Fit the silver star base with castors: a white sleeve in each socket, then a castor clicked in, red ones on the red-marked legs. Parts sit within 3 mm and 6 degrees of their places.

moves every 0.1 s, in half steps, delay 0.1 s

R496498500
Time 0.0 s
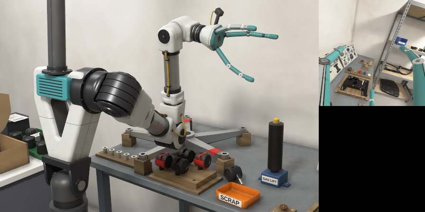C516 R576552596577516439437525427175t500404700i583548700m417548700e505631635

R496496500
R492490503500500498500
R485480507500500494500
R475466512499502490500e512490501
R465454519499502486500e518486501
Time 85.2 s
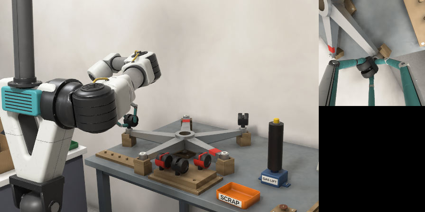C516 R463650729533585541406526522033t500474699i514508697m476511699e486570626

R504524504t500524493i480489492m532485488
R504522504
hold
hold
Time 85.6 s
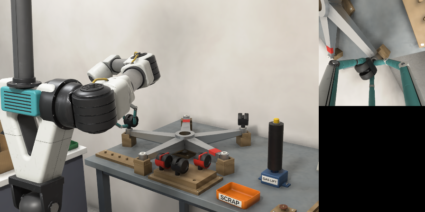C516 R462652729533585541406526522029t500474698i510506694m479514699e485571626

R502502502
R500492500
R498490500
R498492500
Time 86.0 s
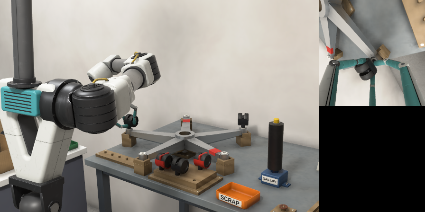C516 R462651729533585540406526522029t500475698i510507695m479515699e485571626

hold
Rt500521494i482488493m527479489
hold
hold
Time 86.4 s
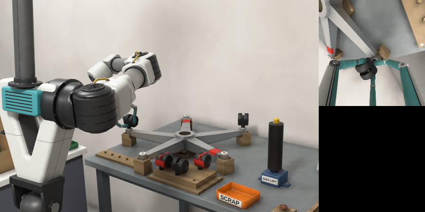C516 R462651729533586540406526522029t500475698i510507696m480515699e486570626

hold
hold
R498494502
Ri482488491
R498492502
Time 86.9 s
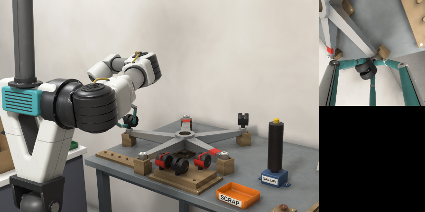C516 R462651729533586540406525522028t500475698i510507696m480515699e486570626

hold
hold
hold
R498494502t500511498i490494496m513489496
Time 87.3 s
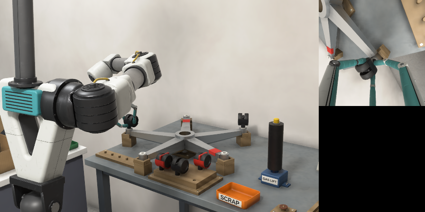C516 R462651729533586540406525522028t500475698i510507696m480515699e486570626

Rt500499500i500500501m500500501
Ri501501500m499500500
Rt500499500i502501500m499501500
Rt500499499m498500499
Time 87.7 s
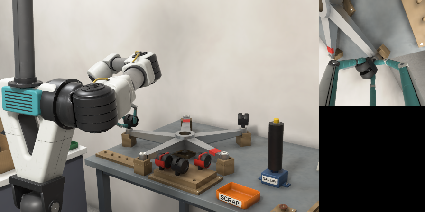C516 R462650729533586540406526522033t500473699i512508697m478516700e486570626

Rt500498500i501501500m498501500
Rt500491500i513507501m492503500
R498498498t500486501i522512502m491503500
Rt500490501i518510502m492502500
Rt500498500i508504501
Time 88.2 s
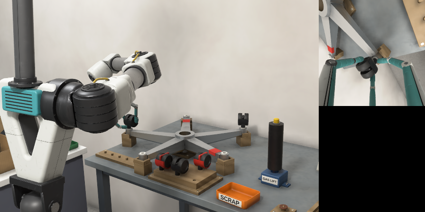C516 R462650729533585540406526522054t500463699i525515698m471519699e486570626

R496490494t500503500i501500501
R489476489
R482460481
R478448476
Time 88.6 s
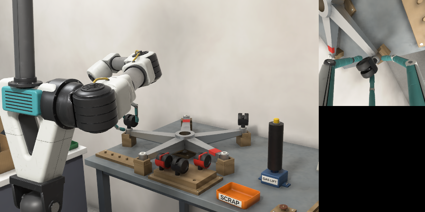C516 R462649728533585541406526522063t500462699i533519699m468519699e486569625

R481448465493488492500
R490458453485464483500
R503472440476442472500e538458479
R512484429471428466500
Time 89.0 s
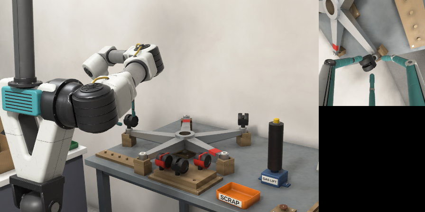C516 R459641723533585540406530514063t500462699i533519700m468519699e489562624

R516492425469422464500
R518498422467420462500
R520500422467420462500
R520500424467420462500
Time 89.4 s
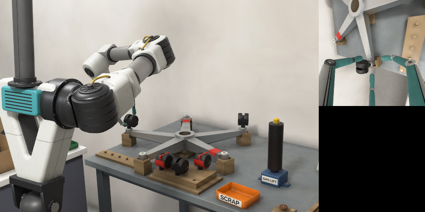C516 R462639711533585541418547467063t500462699i533519700m468519699e498555619

R520500422467422462500
R520502424467422462500
R520502424467420462500
R520504424467420462500e535468463
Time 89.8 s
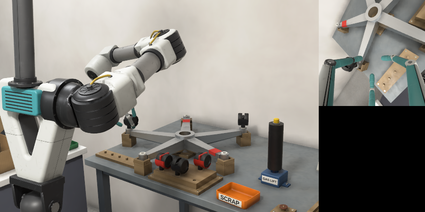C516 R466640698533585540456552427063t500462699i533519700m468519699e506550613

R520504424467420464500
R520504424467420464500
R520504424467420464500
R522506424467418462500
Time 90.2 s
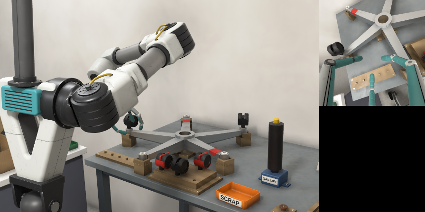C516 R470641685532586540507540409063t500462699i533519700m468519699e512544606

R522504424467418462500
R520506426467418464500e527472460
R520506426467420464500
R522506426469420464500
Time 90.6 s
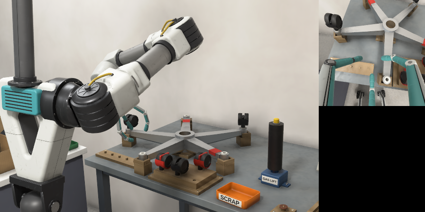C516 R474642672532586539557516419063t500462699i533519700m468519699e518540600

R522504424469420464500
R522504424469418464500
R522506424467418464500e517472459
R520508426467418464500
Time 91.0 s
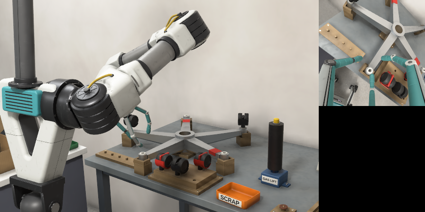C516 R478643659531587539588489455063t500462699i533519700m468519699e522535592

R520508426467420464500
R522508424469420464500
R522508426469418464500e515472457
R522508426469418464500e511470457
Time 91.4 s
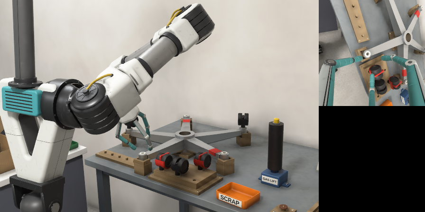C516 R483645646531587538593465505063t500462699i533519700m468519699e524530585

R522508428469420466500e507472457
R521510430469422466500e507474461
R518508444476438474500e505482467
R509504465485464483500
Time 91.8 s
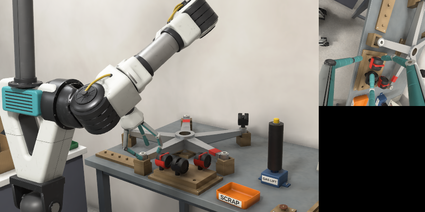C516 R487647634530587538570453553063t500462699i533519700m468519699e526525578

hold
R498500498
hold
R496498500500500500500
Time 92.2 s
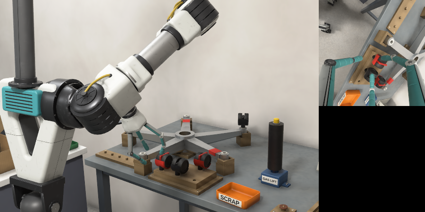C516 R489647630531588537557452566063t500462699i533519700m468519699e525523577

B501500500
B508499500
B518497500
B522497500
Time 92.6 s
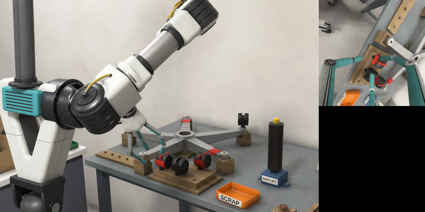C516 R489647630531588537557452566063t500462699i533519700m468519699e526523578

B516498500
hold
hold
hold
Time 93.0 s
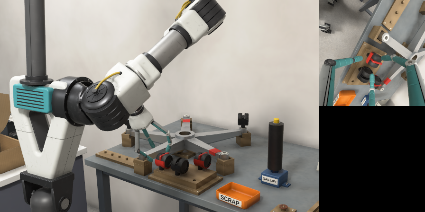C516 R494648636530588537557452566063t500462699i533519700m468519699e531523583

R498500502
hold
hold
hold
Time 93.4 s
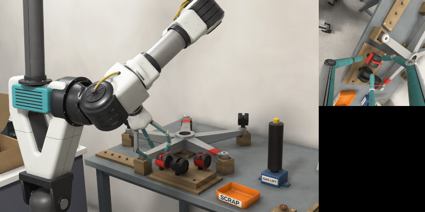C516 R493648636531588537557452566063t500462699i533519700m468519699e530523583

R498500500
R504514506498500500500
R509528513e527540506
R514542519496500500500e535560511
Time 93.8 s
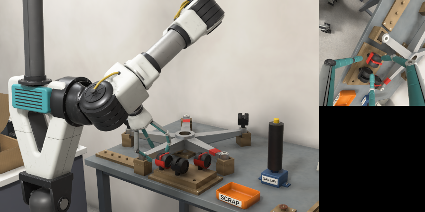C516 R494648636531588537557452566063t500462699i533519700m468519699e530523583

R516546521e535566511
R516548519e535566509
R513544517e536568503
R509530511e530552498
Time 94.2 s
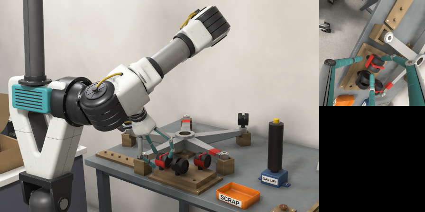C516 R497656639530589535558454567063t500462699i533519700m468519699e535534586

Re516528497
hold
hold
hold
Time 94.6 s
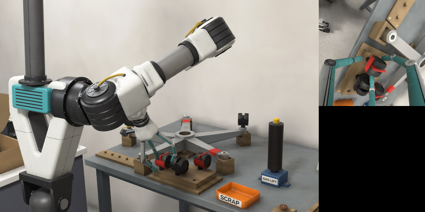C516 R498660641530589535558454567063t500462699i533519700m468519699e539540586

hold
Rt500505500i495497500m504497500
Rt500511500i490494500m509494500
Rt500512500i489494500m510494500
Rt500512500i489494500m510494500
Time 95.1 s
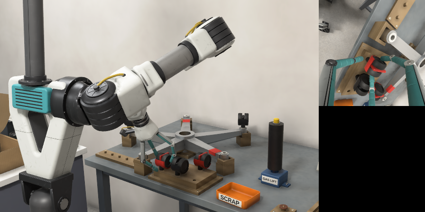C516 R498660641530589535557453567053t500468699i528516700m471517700e538540586

Rt500511500i499500500m505497500
Rt500511500m499500499
Rt500502499i491496497m508496498
Rt500508496i479488493m519490494
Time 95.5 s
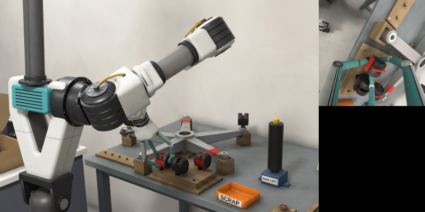C516 R498660640530589535557453567037t500481700i525514700m476513700e538540586

Rt500515493i470482489m529484490
Rt500518493i469484489m530486489
R496490500
R496474500i470486489m529488489
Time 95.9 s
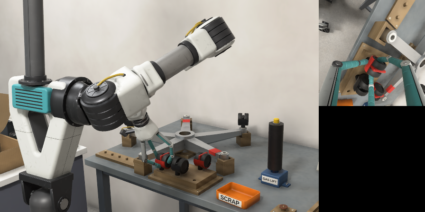C516 R498660641530588535557453567032t500482698i523511699m478511699e538540586

R498456500t500516494
R498444498
R510436499
R531432506
